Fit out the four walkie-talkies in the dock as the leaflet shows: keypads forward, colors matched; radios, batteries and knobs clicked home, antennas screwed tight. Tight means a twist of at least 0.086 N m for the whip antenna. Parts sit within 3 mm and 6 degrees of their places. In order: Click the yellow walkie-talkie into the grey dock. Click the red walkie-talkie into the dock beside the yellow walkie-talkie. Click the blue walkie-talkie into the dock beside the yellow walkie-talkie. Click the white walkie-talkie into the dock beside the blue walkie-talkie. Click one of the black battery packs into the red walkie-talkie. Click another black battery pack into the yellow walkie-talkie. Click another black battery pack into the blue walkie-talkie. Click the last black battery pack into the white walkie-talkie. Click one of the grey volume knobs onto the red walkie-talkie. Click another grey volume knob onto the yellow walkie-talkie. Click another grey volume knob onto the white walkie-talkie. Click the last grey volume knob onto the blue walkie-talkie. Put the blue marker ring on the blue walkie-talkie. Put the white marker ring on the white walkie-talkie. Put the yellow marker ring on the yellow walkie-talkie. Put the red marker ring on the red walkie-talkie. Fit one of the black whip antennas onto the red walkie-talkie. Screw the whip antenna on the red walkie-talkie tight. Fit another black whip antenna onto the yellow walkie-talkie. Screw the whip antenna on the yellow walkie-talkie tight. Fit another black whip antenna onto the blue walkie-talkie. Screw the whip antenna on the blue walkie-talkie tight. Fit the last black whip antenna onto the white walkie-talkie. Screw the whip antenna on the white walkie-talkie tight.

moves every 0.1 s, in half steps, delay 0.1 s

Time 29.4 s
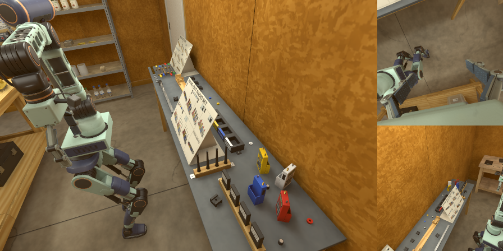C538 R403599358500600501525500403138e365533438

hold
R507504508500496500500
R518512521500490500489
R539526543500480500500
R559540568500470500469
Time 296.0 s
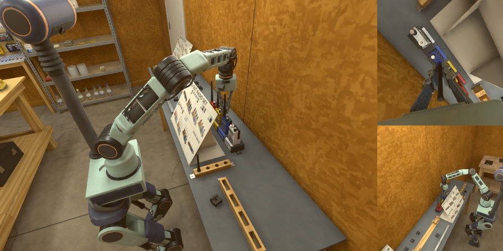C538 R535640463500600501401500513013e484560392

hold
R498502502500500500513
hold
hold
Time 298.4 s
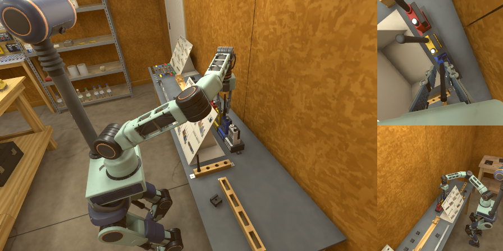C538 R534640462500600500599500513026e498582383

R502500500500384500500e500502498
R502500500500384500500e496494498
R502498500502384500500
R502500500502382500500e500500498
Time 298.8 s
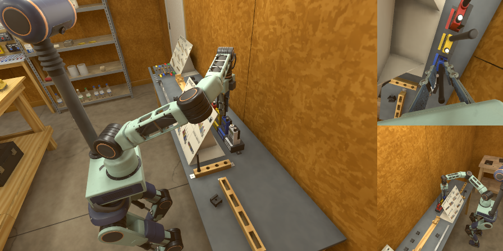C538 R534640462500600500554500584026e499583383

R504502500500384500500
R502500502500384498500e500498504
R500500502500384500500e498496502
R500498502500392500474
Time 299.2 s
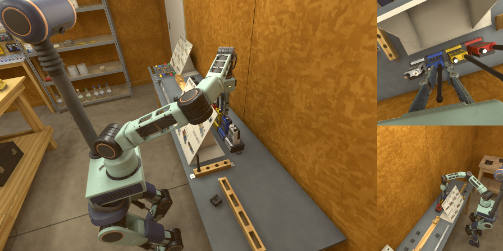C538 R535640463500600501469499595026e499583383

R500500502500430500500
hold
R498500502502496500500
hold
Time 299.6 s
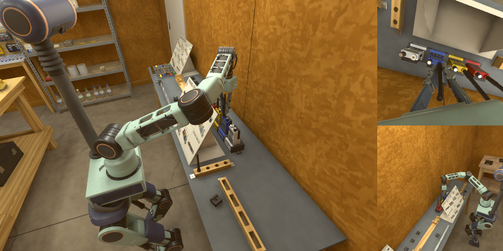C538 R535640462500600500426500567014e499584383

hold
R498500502500508500500
R498500502500550500500
R496500500500592500500
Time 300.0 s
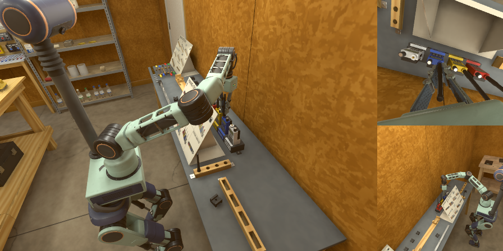C538 R535640462501600501427500568013e499584383

R496500500500612500500
R496500500500616502500
R494500500500618502500
R494500500500618500500
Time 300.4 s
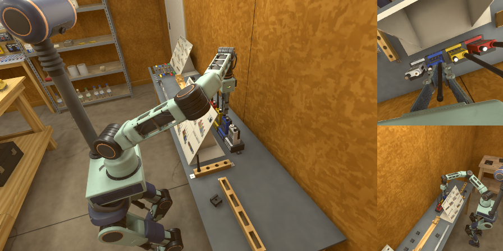C538 R535640462501600501494499600013e497579383

R492500500500616500500
R492500500500618502500
R492502500500618502500
R490502502498618502500
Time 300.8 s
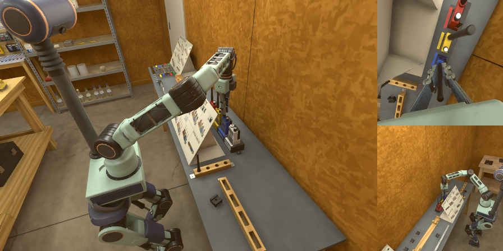C538 R535640462501600501572499570013e493572384

R490502502498618502500
R490502502500616502500
R490502502500616502500
R490502504500618502500
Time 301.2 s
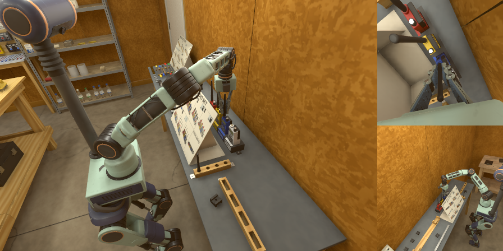C538 R535640462501600500600499490013e489566387

R492502504500618502500
R492502504500616504500
R492502506500616502500e490488514
R494502506500618502500e498496508
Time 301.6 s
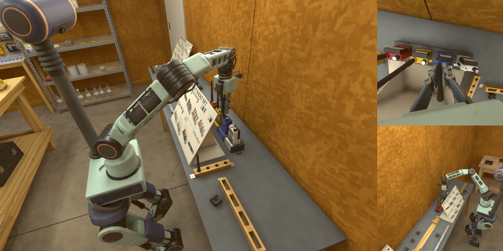C538 R535640462501600500557500418013e485561390

R494502506500618502500e502502504
R496502506500618502500e504506500
R496502506500616502500e502502502
R498502504500616502500e500500502
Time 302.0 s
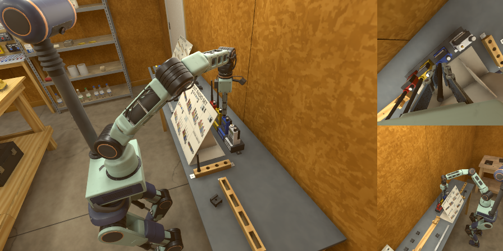C538 R535640463500600500474500403013e485561391

R498502504500618500500e504504498
R498502504500618500500
R498502502500620502500e500500500
R498502502500610500500
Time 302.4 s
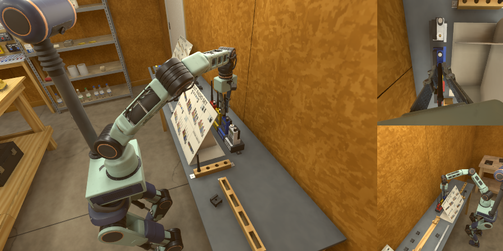C538 R535640463500600501410500457013e485561391

R498502502500570500500
hold
hold
R498502502
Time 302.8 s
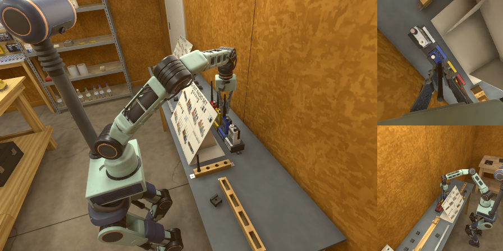C538 R535640463500600501400500508013e484560392

R498502502500500502513
hold
R500502502500500500500
R500500500
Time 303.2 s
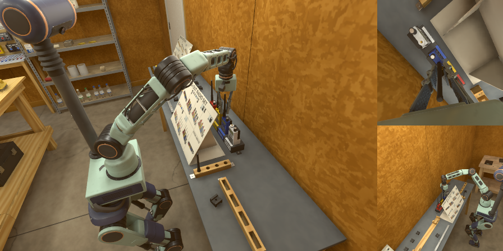C538 R535640463499600501400499508025e484560392

R500500500500492500500
R500500500500452500500
R500500500500410500500
R498500502502390500500
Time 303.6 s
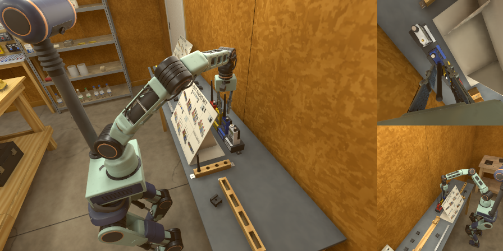C538 R535640463500600501400500493026e485561391

R498500502502384500500
R498500500500384500500
R498500500500384500500
R498500500500384500500
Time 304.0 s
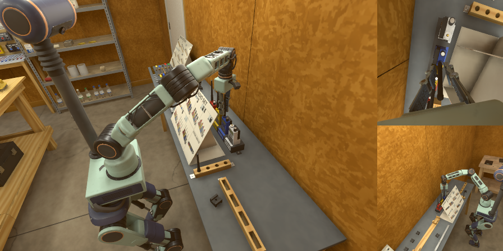C538 R534640463500600501439500421026e489566388

R498500500500384500500
R498500500500384500500
R498500498500384500500
R498502498500386500500e520534490
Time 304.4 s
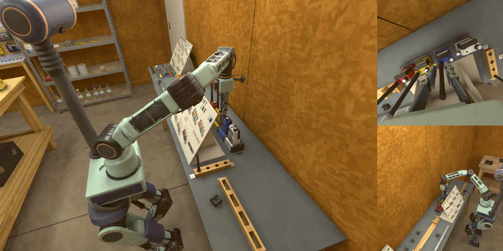C538 R534640463500600500521500402026e493572385

R498500498500386502500
R500500500500384502500
R500500500500386500500
R500502498500384500500
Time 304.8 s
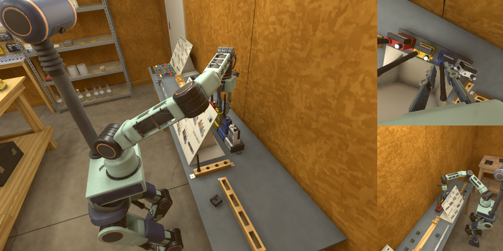C538 R534640463499600500588501452026e497578384

R502500498500384500500
R502500498502384500500e506512496
R502500498502384500500
R502500498500384498500e502502500
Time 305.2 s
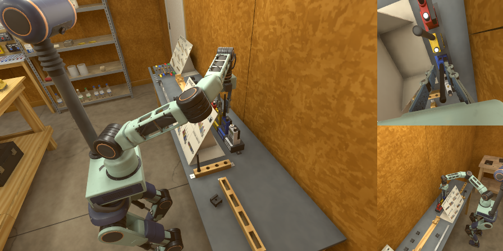C538 R534640462500600500593500536026e498582383

R502500500500386498500e498494500
R502500502500384500500
R502500500500384500500e500500502
R502502502500384500500
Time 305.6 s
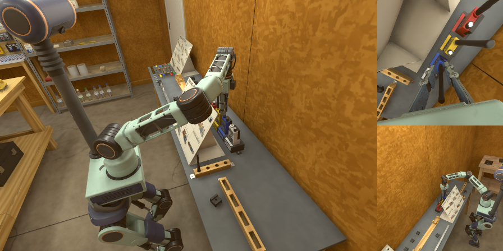C538 R534640462501600500533499594026e499583382

R500498502500386500500e498496500
R502500502502384500500e498496500
R502500502502390500474
R500500500500430500500
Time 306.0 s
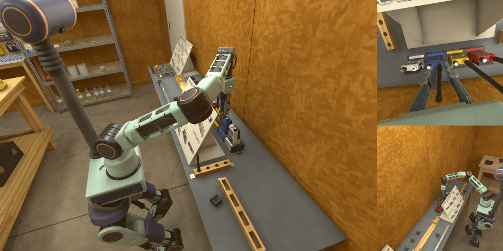C538 R535640463500600501450499587026e499583383

R500500500
hold
hold
hold
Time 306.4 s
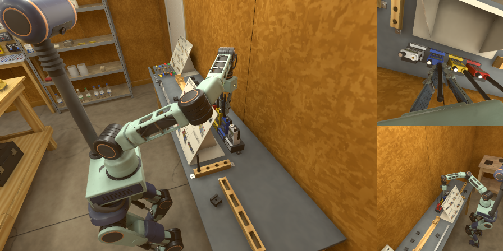C538 R535640462500600501426500567013e499584383

R498500502500508500500
R498500502500548500500
R496500500500592500500
R496500500500612500500
